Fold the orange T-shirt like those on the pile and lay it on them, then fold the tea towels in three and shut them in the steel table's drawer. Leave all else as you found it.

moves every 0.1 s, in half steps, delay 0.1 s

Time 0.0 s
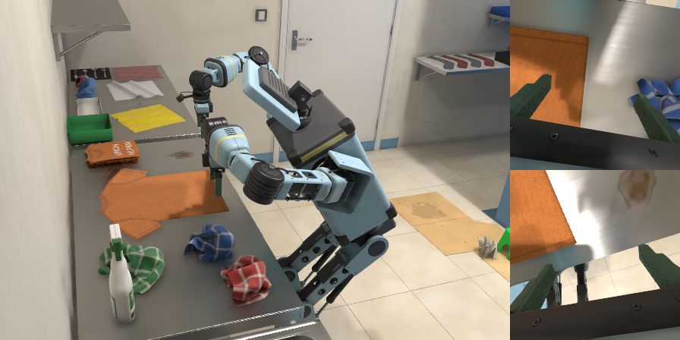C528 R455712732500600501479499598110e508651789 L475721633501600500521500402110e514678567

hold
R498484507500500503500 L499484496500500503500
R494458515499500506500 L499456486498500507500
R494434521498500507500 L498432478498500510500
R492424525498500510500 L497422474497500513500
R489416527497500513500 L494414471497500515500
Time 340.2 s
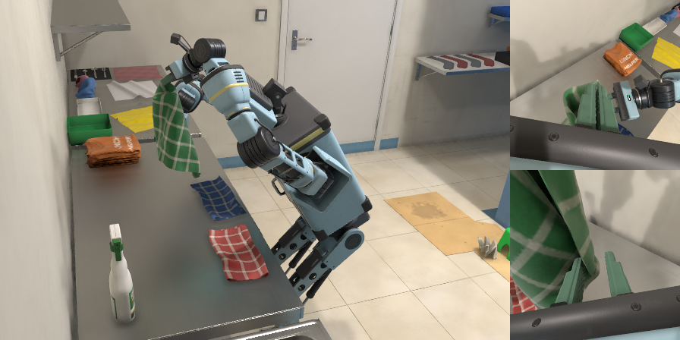C528 R427682644475529408404500526027e448676770 L434629633432559543553500585002e510654576

R500498500
hold
hold
hold
R500500500500500500473
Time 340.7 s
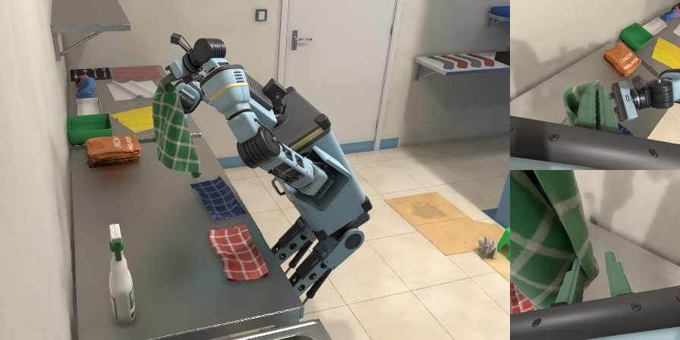C528 R427681644475529408404500526027e448676770 L434629633432559543553500585002e510654576

hold
hold
hold
hold
hold
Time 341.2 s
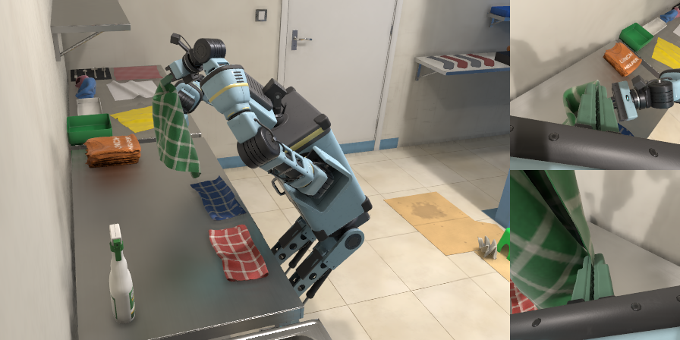C528 R427681644475529408404500526002e448676770 L434629633432559543553500585002e510654576

hold
hold
hold
Re489528496
Re481550492
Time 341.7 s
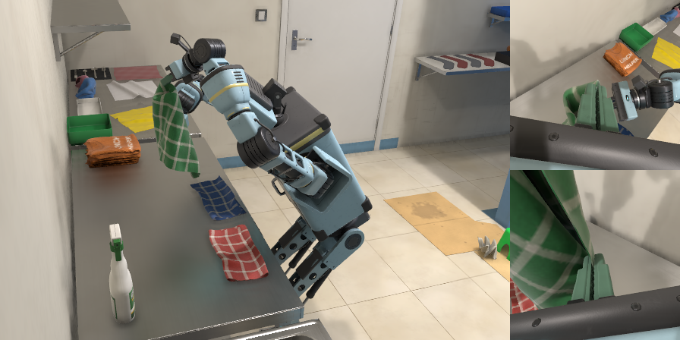C528 R427681644475529408404500526002e447678769 L435629633431559543553500585002e510654576

Re480556488
Re483552488
R502500499e484552487
R502498499499500498500e485552484
Re487554477
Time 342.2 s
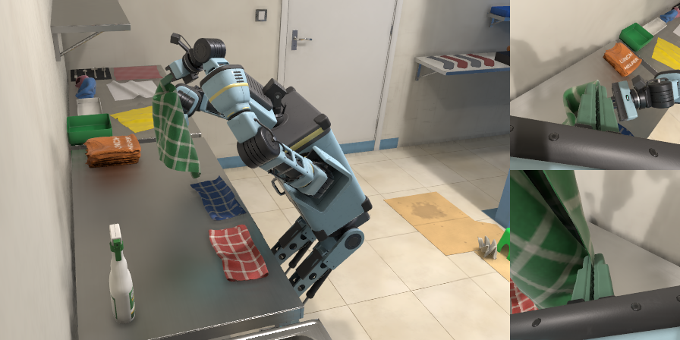C528 R428681644475529408404500526002e442692766 L434629633432559543553500585002e509654576

Re488554476
Re490554472
Re492556471
Re493554467
R495496507504498499500 L497500497500504500500
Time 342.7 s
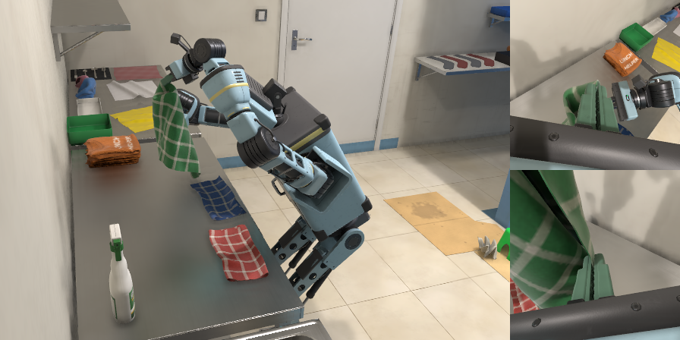C528 R427681644475529408404500526002e439707758 L434629633432559543553500585002e509654576

R491490518512494498500 L498502494500510500500
R489486524516490497500 L495504491500514500500
R487486526517488496500 L495504491500516500500
R486486524517488496500 L494504489500516500500
R486486524517490496500 L495504491500516500500
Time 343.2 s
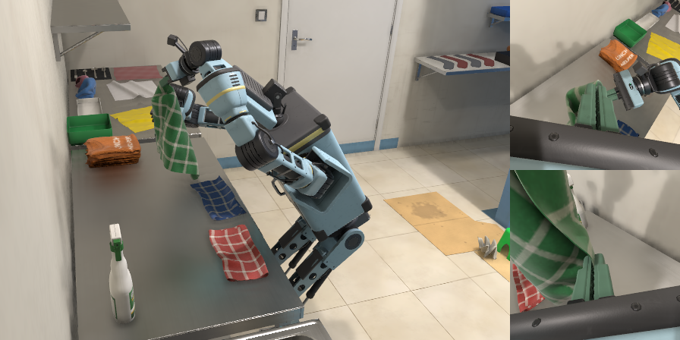C528 R425679649482540410402500519002e439702759 L433629631437559550562500578002e508657576

R488484520518490500500 L492506491498514501500
R486482514521492506500 L491508489495514507500
R485480510522492511500 L490510488494514508500
R485480510523492512500 L490510485494512508500
R483480511523492512500 L490510488492512509500
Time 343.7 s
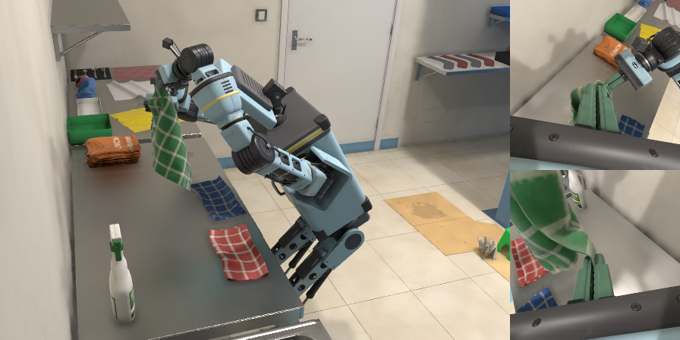C528 R421674654487556418401493510002e440692754 L431631628441558556572506569002e506660575

R482480512524492511500 L490510488492514509500
R482478510523494509500 L490512488491514508500
R482478510522494511500 L490512488491512508500
R483480511523492512500 L490510488492512509500
R483480511523492512500e514452476 L490510488492514509500
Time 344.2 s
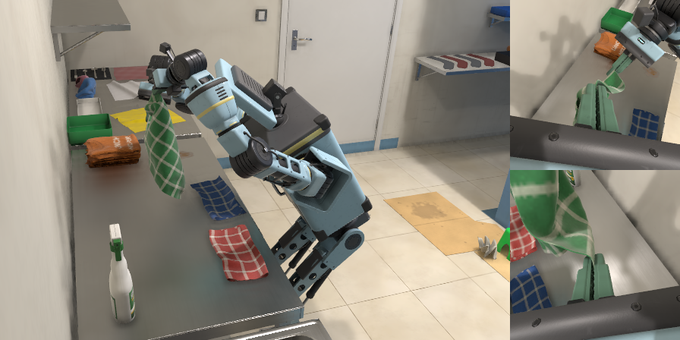C528 R416668657487571431402482500002e441680747 L428634625444558559579517559002e504662574

R483478511522494511500e517450476 L490510488492514509500
R482478512523494512500e518454475 L491510489492512509500
R481478508520496515500 L487510487492510509500
R478476502518500519500 L483508486492510512500
R479476499516502520500 L481512487493508514500
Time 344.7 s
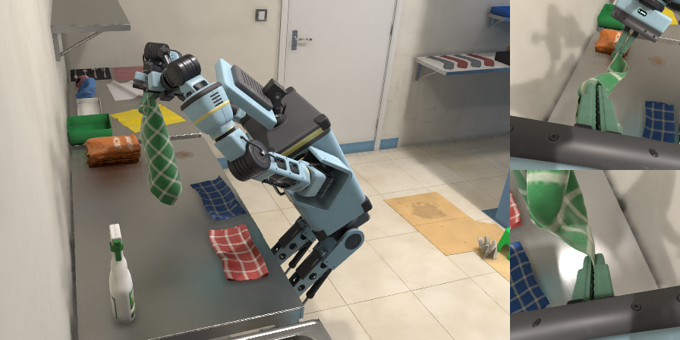C528 R411662659481582446405471491002e446668739 L425637621445558561583528548002e503664574

R480474498516502520500 L480510485494508515500
R480474498516502520500 L480510485493508516500
R480476498515504521500 L480510485493508516500
R479476499514504520500 L480510488491508515500
R479474499515502519500 L480508488493508514500
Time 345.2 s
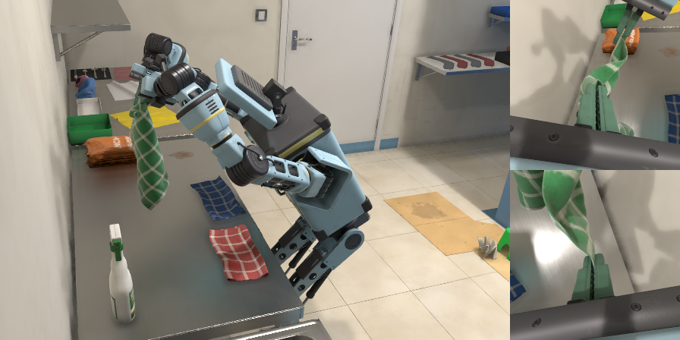C528 R405655659463584460412455487002e451659732 L419640617442554561581544538002e501668573

R482472500516502520500 L480508488494508515500
R482474500515504521500 L480510485493508516500
R479474499515502521500 L482510484491508515500
R479474499516502520500 L481510487493508514500
R480472498516502520500 L480510488494508515500
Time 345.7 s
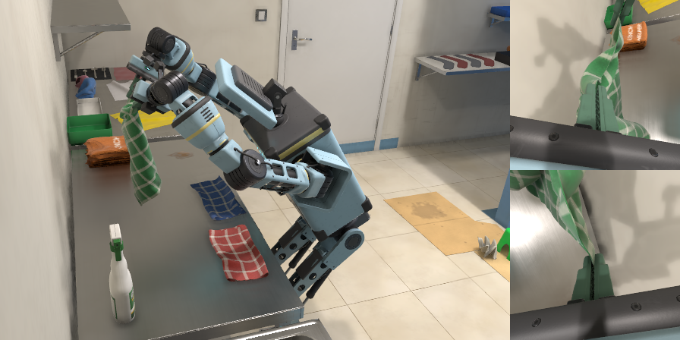C528 R400648659448581472420443481002e458653723 L415643614440550562577556529002e500671572

R480472498514502520500 L481510487493508516500
R486480499510502515500 L487506490
L495502497498502504500
hold
L500500500
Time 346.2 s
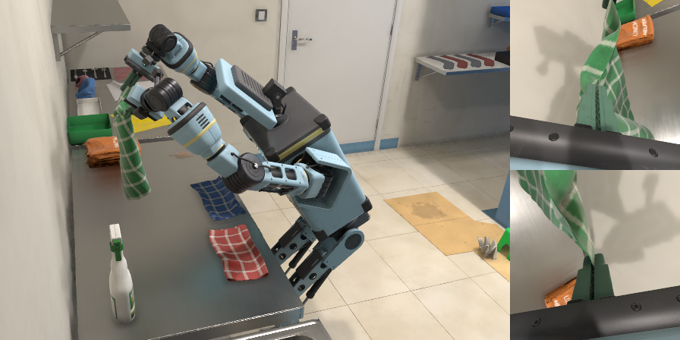C528 R396643659439576480427435477002e461651719 L411644612438547563573564524002e499673572

hold
hold
hold
hold
hold
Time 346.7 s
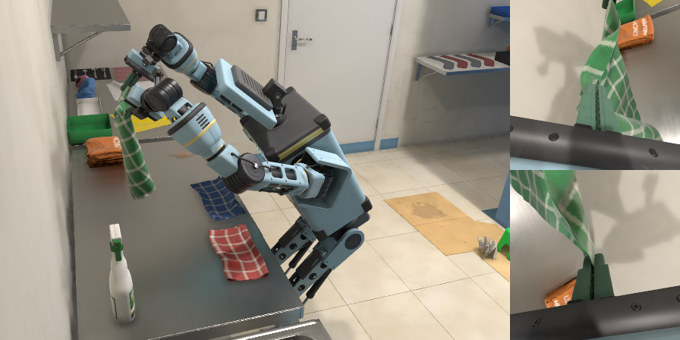C528 R396643659439576480427436477002e461651719 L411644611438547563573564524002e499673572

hold
hold
hold
hold
hold
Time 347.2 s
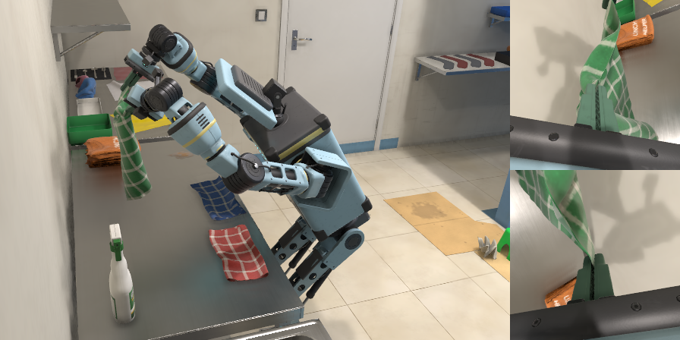C528 R396643659439576480427436477002e461651719 L411644611438547563573564524002e499673572

hold
hold
hold
hold
hold
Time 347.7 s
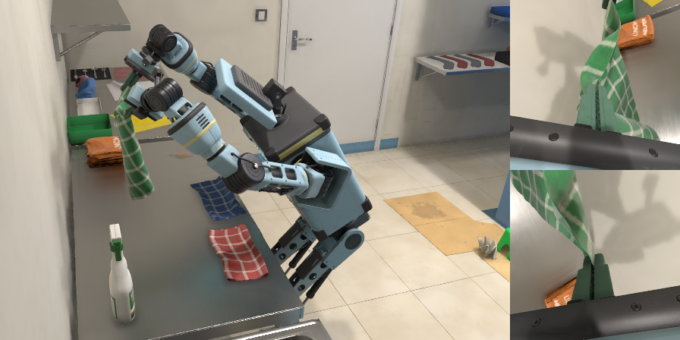C528 R396643659439576480427436477002e461651719 L411644612438547563573564524002e499673572

hold
hold
hold
hold
hold
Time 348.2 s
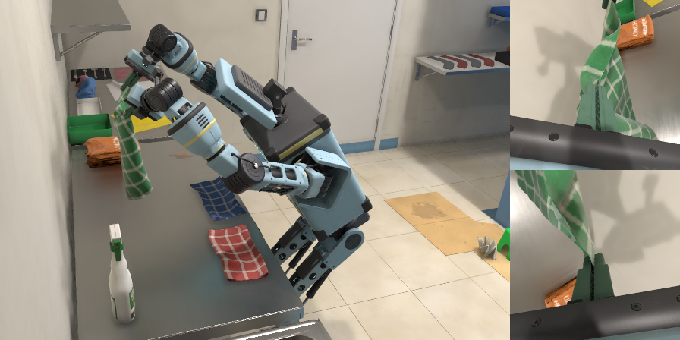C528 R396643659439576480427436477002e461651719 L411644612438547563573564524002e499673572

hold
hold
hold
hold
hold
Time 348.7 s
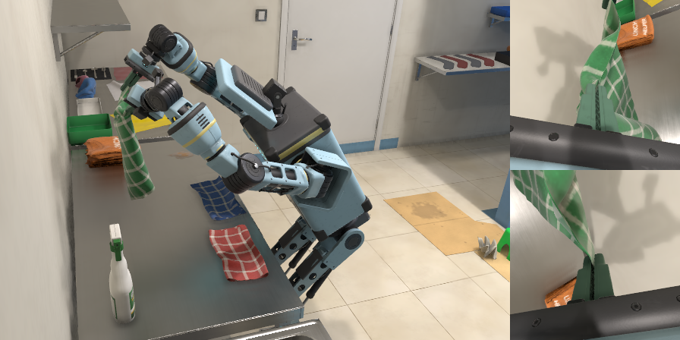C528 R396643659439576480427436477002e461651719 L411644611438547563573564524002e499673572

hold
hold
hold
hold
hold
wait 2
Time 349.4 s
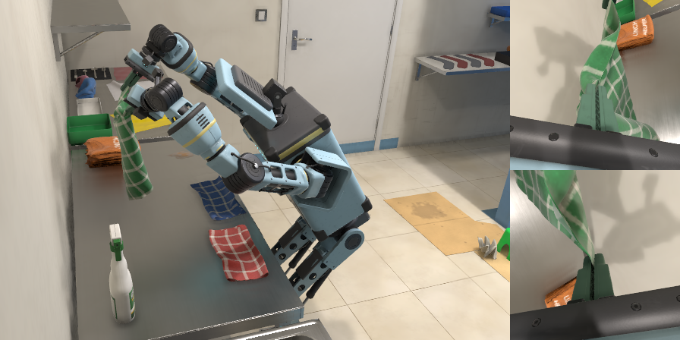C528 R396643659439576480427436477002e461651719 L411644611438547563573564524002e499673572

hold
hold
hold
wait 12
R511492501498500507500 L512512508505502491500
R525484503497500513500 L522524518510504484500
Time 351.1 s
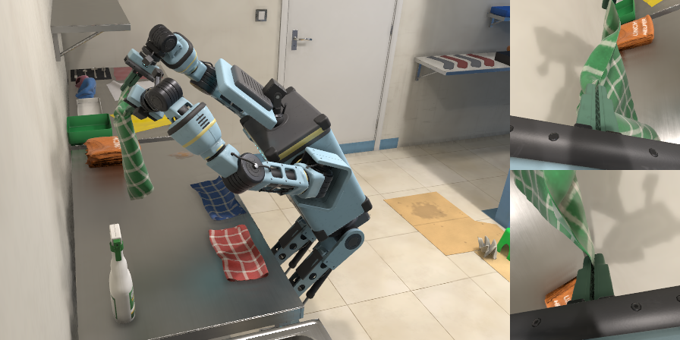C528 R397643658437575480428434477002e460651721 L412645612440548564575562524002e499674572

R532478505496500514500 L528528521513506481500
R534478503496500511500 L528528521515506480500
R533478502496500511500 L526530520515506480500
R530480502496500514500 L526528520515506480500
R531480503496500514500 L526528520515506480500
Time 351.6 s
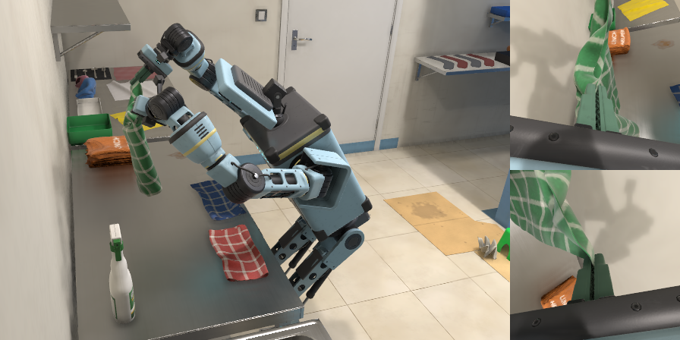C528 R406637659428566477437425480002e459649729 L419653618452548573586544528002e500680568

R531480503496500514500 L526528520515506480500
R531480500496500511500 L526532525516504482500
R530482496498500510500 L525536531516502482500
R532484495499500508500 L525538534518502480500
R532484495496498508500 L526536535518504480500
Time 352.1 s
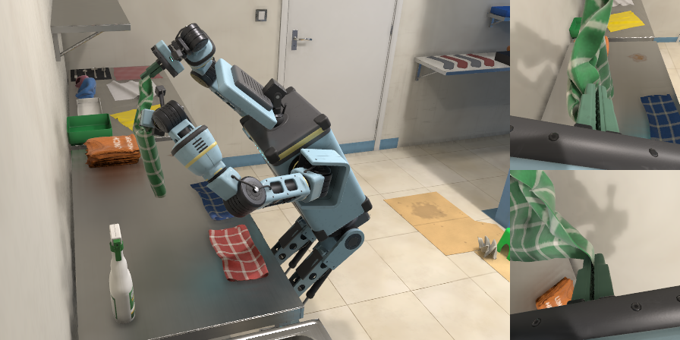C528 R416632659421557476446418483002e460647733 L427663627463543582593521530002e501690563

R532484495496498508500 L526536535519504482500
R530484496496500508500 L524538535519502482500
R532484495498500510500 L524538535518502480500
R529486494499500508500 L523534531516502482500
R519492498498500504500 L515520519510502490500
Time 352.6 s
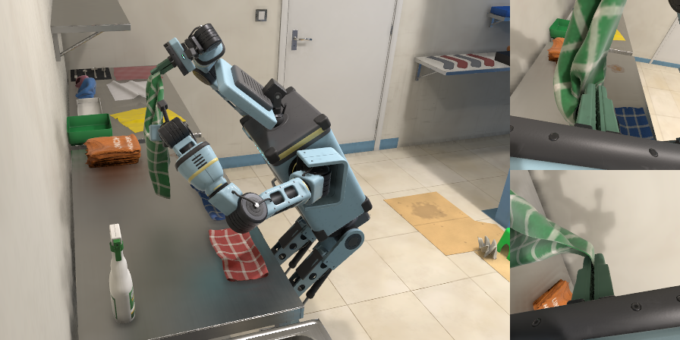C528 R423628658418550474452414484002e462645733 L433672635471535589595502530002e503701560

hold
hold
hold
L500502500500500500528
R500498500
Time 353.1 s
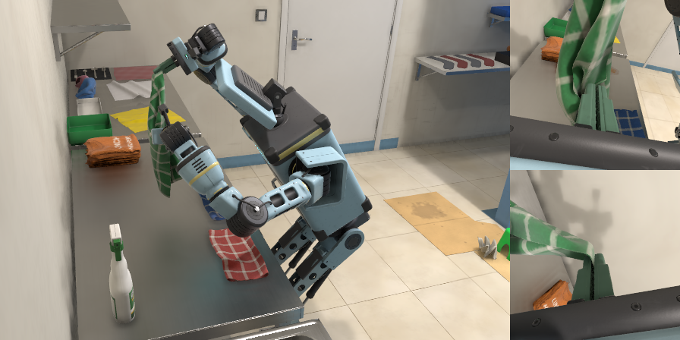C528 R424628658418550474452413485002e463645733 L434673636472534590595500530002e503702560

hold
L498500501
L498500501502500499500
L500502497502500499504
L508504478
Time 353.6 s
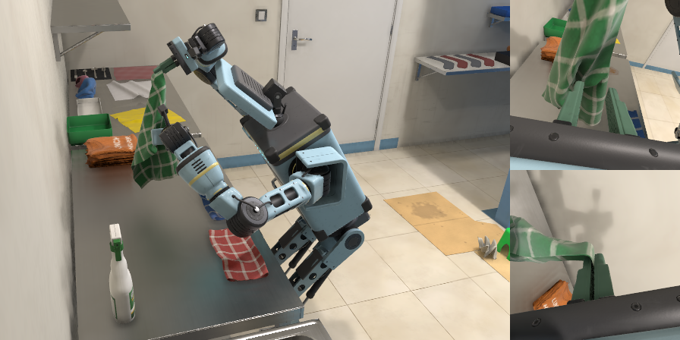C528 R424627658418550474452413485002e463645733 L434673636472534590595500530034e503702560

L515508459501500502500
L519508451
L518508452503500500500e534510475
L518508452503500500500
L518510452
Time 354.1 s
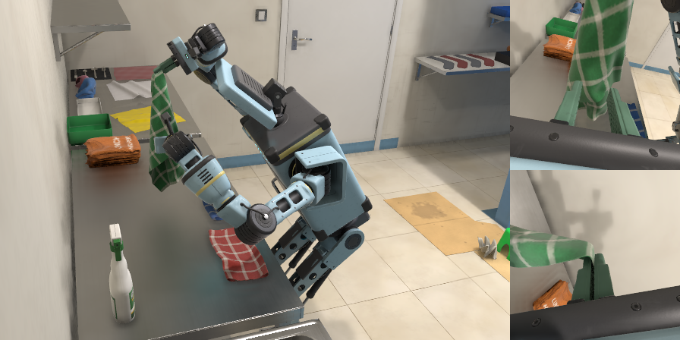C528 R424627658418550473452413485002e463645734 L438675623471532590595500530034e511705554

L518510452503500500500
L517508455
L511504473
hold
hold
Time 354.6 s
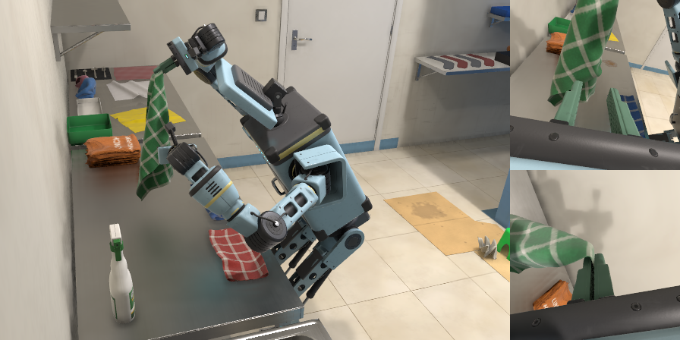C528 R424627658418550474452413485002e463645734 L442677614471531591595500530034e516708550

hold
hold
hold
hold
hold
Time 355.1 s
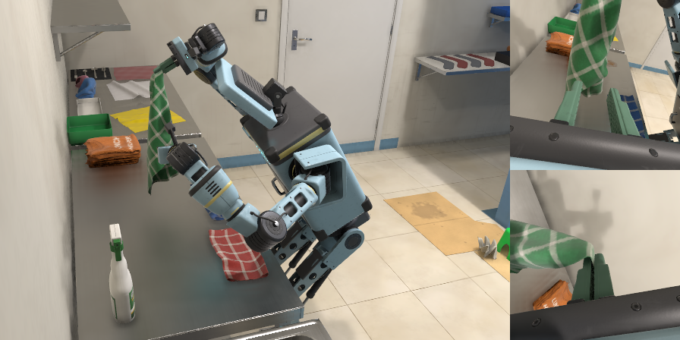C528 R424627658418550474452413485002e463645734 L442677615471531591595500530034e516708551

hold
hold
hold
hold
hold
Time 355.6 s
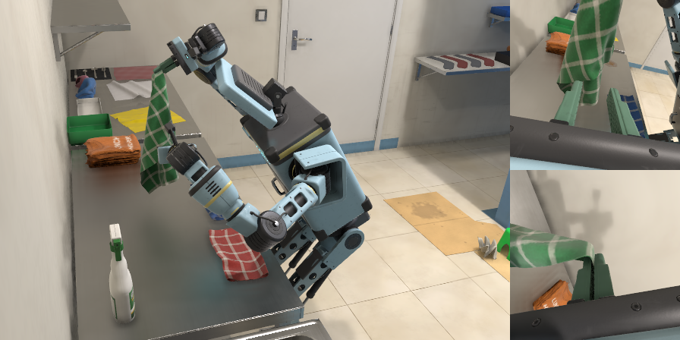C528 R424627658418550474452413485002e463645734 L442677615471531591595500530034e516708551

hold
hold
hold
hold
hold
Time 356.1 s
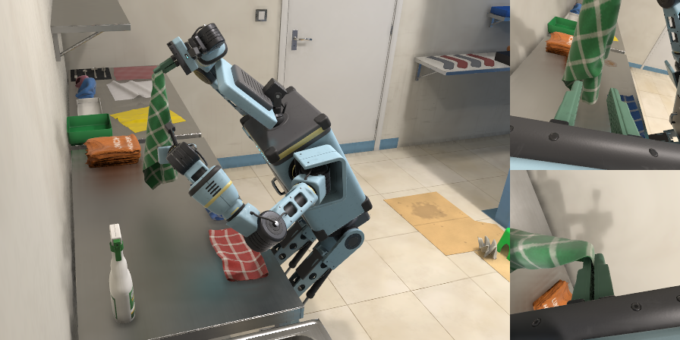C528 R424627658418550474452413485002e463645734 L442677615471531591595500530034e516708551

hold
hold
hold
hold
hold
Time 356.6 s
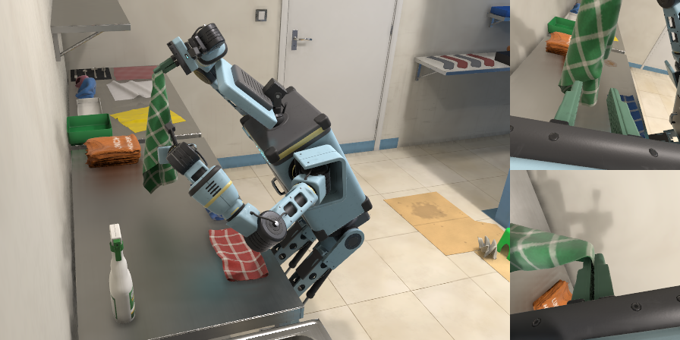C528 R424627658418550474452413485002e463645734 L442677615471531591595500530034e516708551

hold
hold
hold
hold
hold
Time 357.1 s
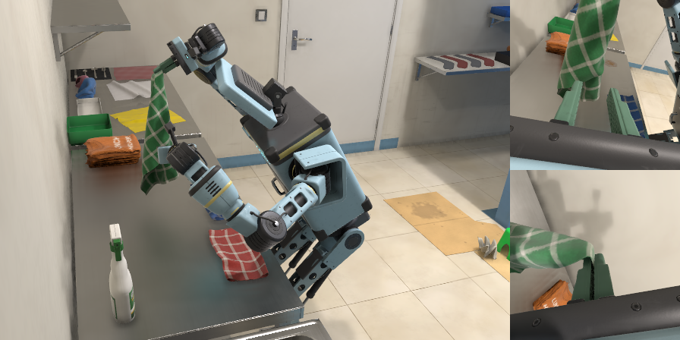C528 R424627658418550474452413485002e463645734 L442677615471531591595500530034e516708551

hold
hold
hold
hold
hold
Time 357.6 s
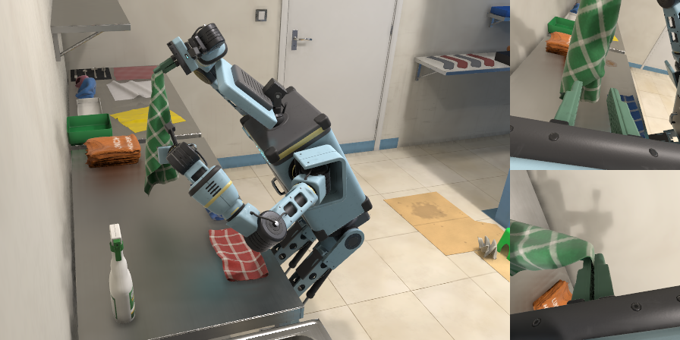C528 R424627658418550474452413485002e463645734 L442677615471531591595500530034e516708551

hold
hold
hold
hold
hold
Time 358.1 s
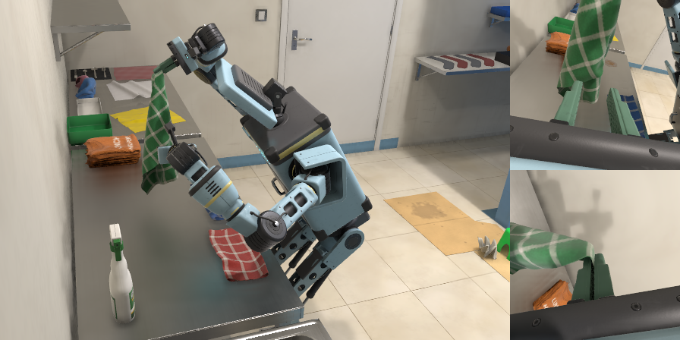C528 R424627658418550474452413485002e463645734 L442677615471531591595500530034e516708551

hold
hold
hold
hold
hold
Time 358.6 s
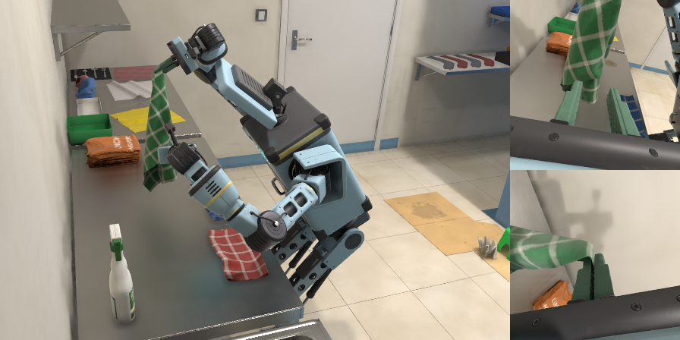C528 R424627658418550474452413485002e463645734 L442677615471531591595500530034e516708551

hold
hold
hold
hold
hold
hold
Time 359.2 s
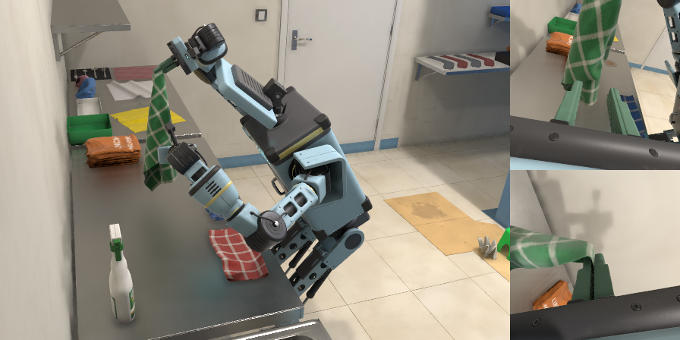C528 R424627658418550474452413485002e463645734 L442677615471531591595500530034e516708551

hold
hold
hold
hold
hold
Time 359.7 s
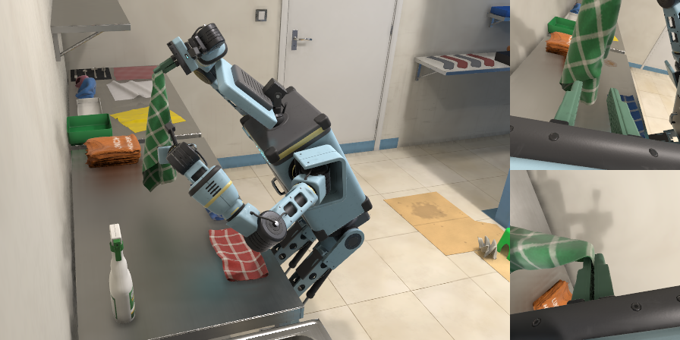C528 R424627658418550474452413485002e463645734 L442677615471531591595500530034e516708551

hold
hold
hold
hold
hold
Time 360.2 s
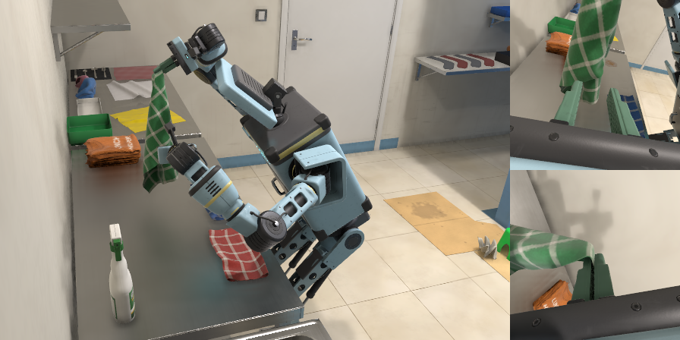C528 R424627658418550474452413485002e463645734 L442677615471531591595500530034e516708551

hold
hold
hold
hold
hold
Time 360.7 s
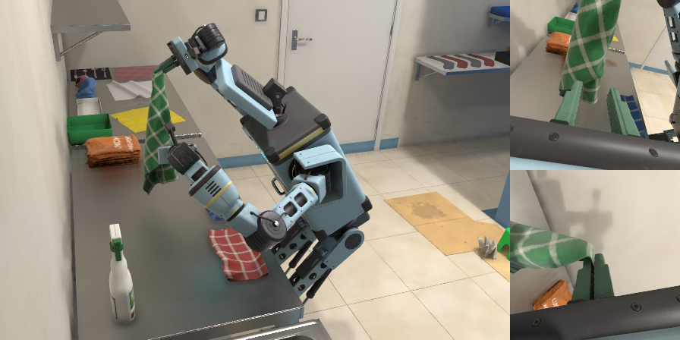C528 R424627658418550474452413485002e463645734 L442677615471531591595500530034e516708551

hold
hold
hold
hold
hold
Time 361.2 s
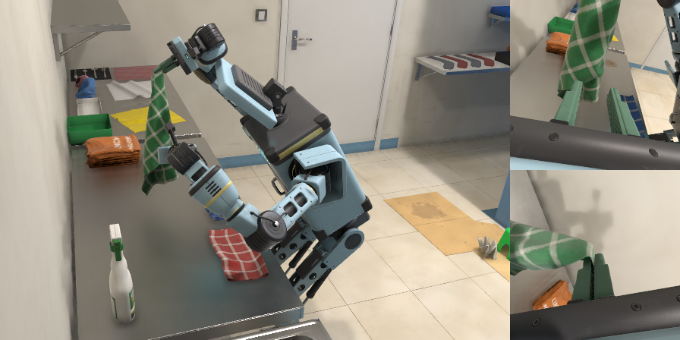C528 R424627658418550474452413485002e463645734 L442677615471531591595500530034e516708551

hold
hold
hold
hold
hold
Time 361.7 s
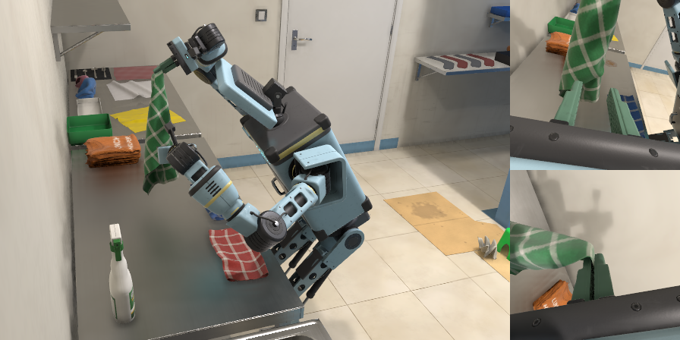C528 R424627658418550474452413485002e463645734 L442677615471531591595500530034e516708551

hold
hold
hold
hold
hold
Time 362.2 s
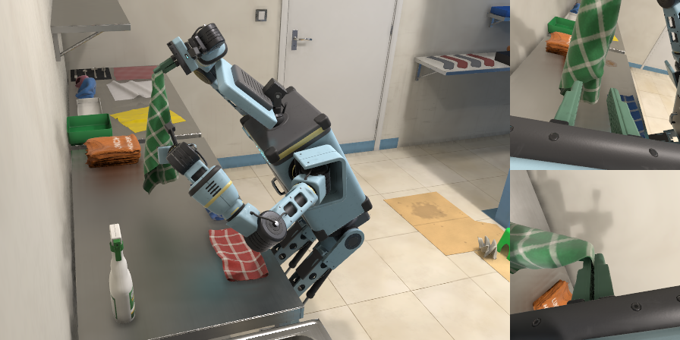C528 R424627658418550474452413485002e463645734 L442677615471531591595500530034e516708551

hold
hold
hold
hold
hold
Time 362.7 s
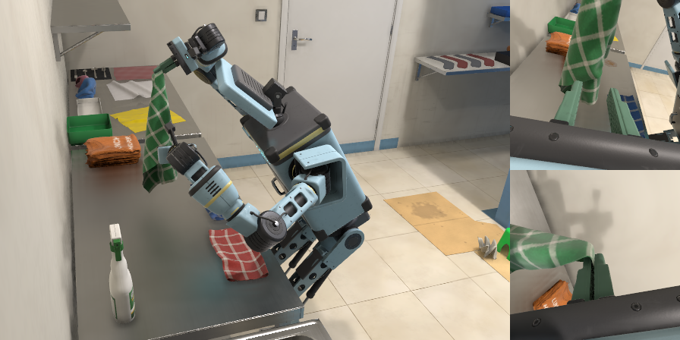C528 R424627658418550474452413485002e463645734 L442677615471531591595500530034e516708551

hold
hold
hold
hold
hold
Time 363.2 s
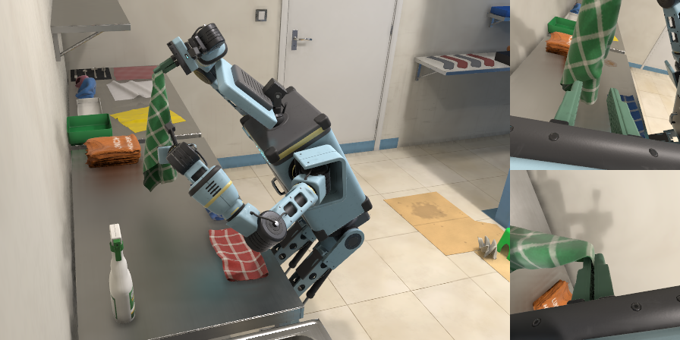C528 R424627658418550474452413485002e463645734 L442677615471531591595500530034e516708551

hold
hold
hold
hold
hold
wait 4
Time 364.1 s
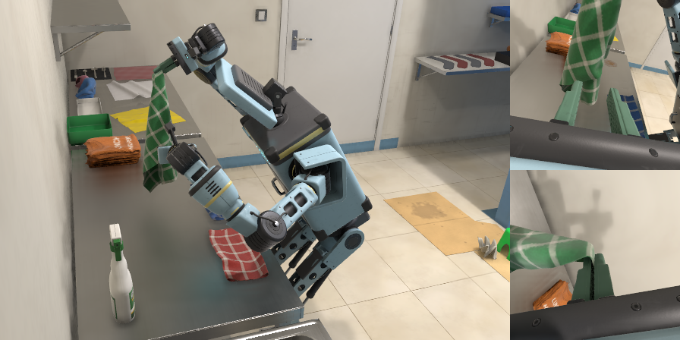C528 R424627658418550474452413485002e463645734 L442677615471531591595500530034e516708551

hold
hold
hold
hold
hold
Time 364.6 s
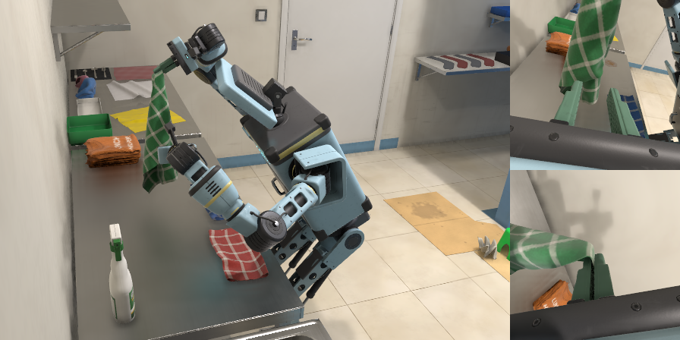C528 R424627658418550474452413485002e463645734 L442677615471531591595500530034e516708551

hold
hold
hold
hold
hold
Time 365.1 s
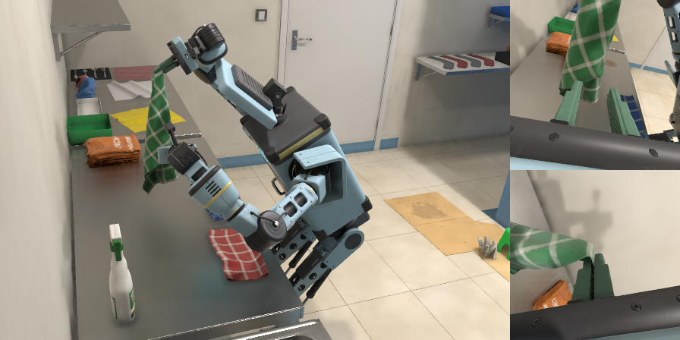C528 R424627658418550474452413485002e463645734 L442677615471531591595500530034e516708551

hold
hold
hold
hold
hold
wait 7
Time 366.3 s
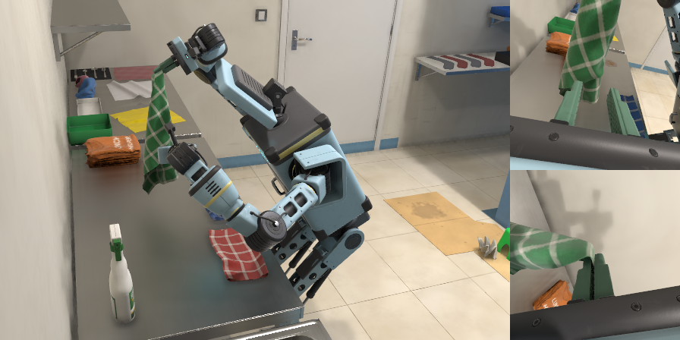C528 R424627658418550474452413485002e463645734 L442677615471531591595500530034e516708551

hold
hold
hold
hold
hold
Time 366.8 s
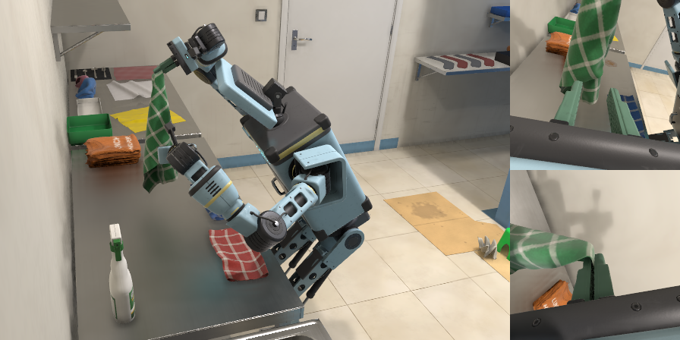C528 R424627658418550474452413485002e463645734 L442677615471531591595500530034e516708551

hold
hold
hold
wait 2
R499500511487498497500
R495500522475496492500
